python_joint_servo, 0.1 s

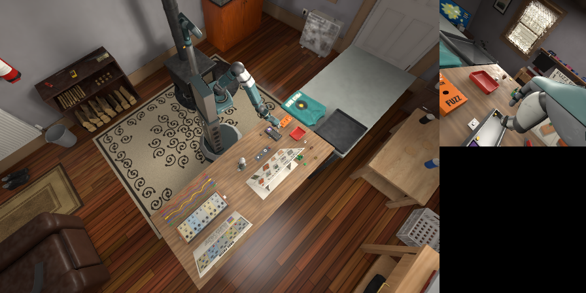R joints 65 24 126 -22 6, 306 -491 117, 17 -22 -96, 32 -91 26, 14, tips 15 27 124, 16 67 125, 6 43 74. Torso joints 640. Base. Camera -438 -1018 1551, 16 40 -90, 86 -51 -7
arm.servo_j([1.141, 0.419, 2.192, -0.383, 0.108])
arm.gripper.move(0.014)
arm.move_thumb(0.015, 0.027, 0.124)
arm.move_index(0.016, 0.067, 0.125)
arm.move_middle(0.006, 0.043, 0.074)
torso.move(0.640)
base.move(0.000, 0.000, 0.000)

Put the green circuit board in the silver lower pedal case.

arm.servo_j([1.136, 0.423, 2.189, -0.382, 0.109])
arm.move_thumb(0.015, 0.026, 0.124)
arm.move_index(0.016, 0.068, 0.125)
base.move(0.005, 0.000, -0.002)
